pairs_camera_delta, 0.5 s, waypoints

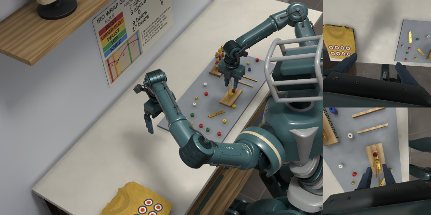R 317 -103 1986, 9 68 72, 83 35 -44, 31. L 1 49 1624, 10 69 72, 68 -58 46, 110. Base. Camera 2289, -10 -69 -72

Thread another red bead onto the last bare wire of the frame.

R: position x=-66 y=-36 z=-15 rotation rx=+0.0 ry=+0.1 rz=-0.1 | base forward=+0 left=+0 turn_left=+0.0
